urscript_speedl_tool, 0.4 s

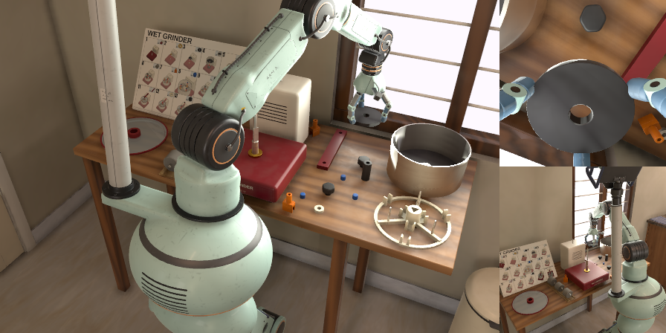R 350 839 1358, 1 100 0, -90 1 43, 92, tips 0 -56 147, 46 26 146, -46 25 147. Base. Camera 979, -1 61 79, 100 2 0

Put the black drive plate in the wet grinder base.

speedl(in_tool([0.118, 0.126, -0.155, 0.02, 0.00, -0.02]), a=5)
rq_move(117)
set_thumb([0.000, 0.000, 0.000])
set_index([0.000, 0.000, 0.000])
set_middle([-0.002, 0.000, 0.000])
set_base([0.000, 0.000, 0.000])
